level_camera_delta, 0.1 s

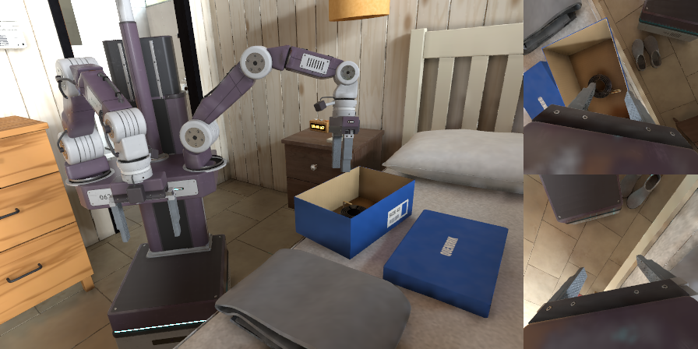R -296 386 659, 0 100 0, 100 0 9, 110. L 206 341 888, -9 98 -20, -14 19 97, 66. Camera 1025, -3 37 93, 100 8 0

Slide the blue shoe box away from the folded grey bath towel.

R500500500 L488504518503465526490
